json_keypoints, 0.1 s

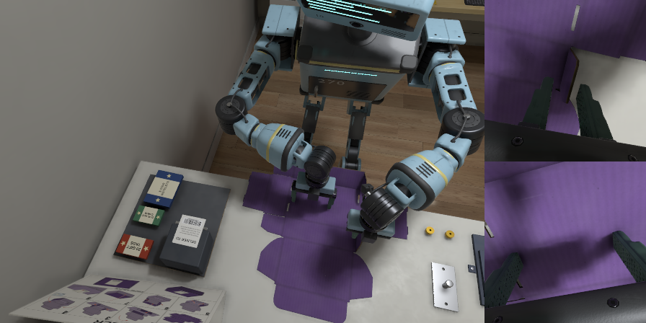R 532 -52 835, 8 0 -100, 1 100 0, 104. L 639 98 890, -6 0 -100, 0 100 0, 28. Base. Camera 1036 -83 1812, -52 -20 -83, -24 97 -7
{"right": {"points": [523.1, -52.2, 955.0, 531.9, -114.2, 835.3, 532.9, 9.7, 835.3]}, "left": {"points": [645.9, 98.1, 1009.9, 638.7, 122.6, 890.2, 638.7, 74.3, 890.0]}, "base": [0.0, 0.0, 0.000]}

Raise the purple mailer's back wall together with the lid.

{"right": {"points": [522.1, -52.4, 940.2, 530.9, -115.2, 820.9, 530.7, 9.0, 820.2]}, "left": {"points": [647.1, 98.0, 1006.2, 639.9, 122.7, 886.5, 640.0, 74.3, 886.3]}}
